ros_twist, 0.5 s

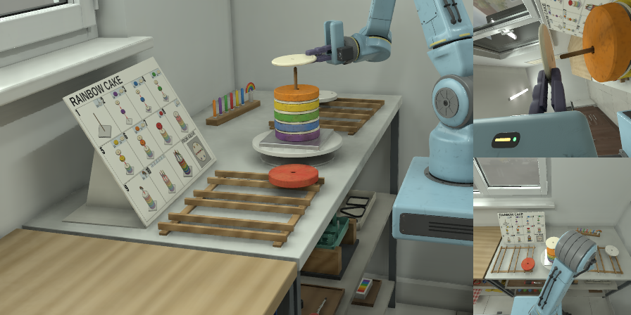R 428 -95 245, 66 75 -5, -4 -3 -100, 7. Base. Camera -19 1576 570, 35 -88 -31, -94 -35 -5

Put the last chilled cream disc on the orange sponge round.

twist: {linear: {x: -0.003, y: -0.003, z: -0.062}, angular: {x: -0.07, y: 0.03, z: 0.00}}
gripper: {position: 0.008}
cmd_vel: {linear: {x: 0.000, y: 0.000}, angular: {z: 0.000}}
